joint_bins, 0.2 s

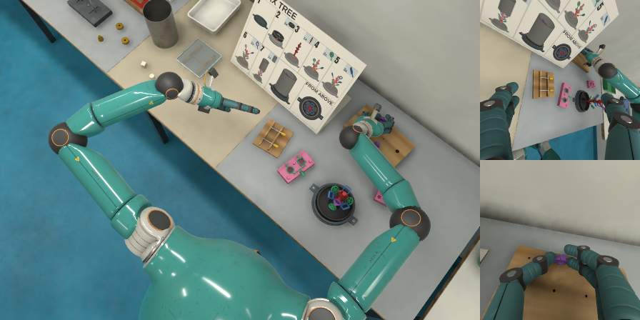R joints 114 47 -95 77 -140 68 -12, 769 -194 52, 76 -31 -57, -18 -95 27, 14, tips 0 -15 145, 12 14 146, -12 18 146. L joints 71 99 -30 115 -57 48 -55, 519 210 200, 39 -68 -62, -14 -71 69, 126, tips 0 73 146, 12 -71 147, -12 -72 147. Torso joints 381. Base. Camera 67 -38 1236, 28 16 -95, 46 -89 -1

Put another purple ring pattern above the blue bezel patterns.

128 128 128 128 128 128 128 0 128 128 128 128 128 128 128 127 128 128 128 128 128 128 128 128 255 128 128 128 128 128 128 128 128 128 128 128 128 128
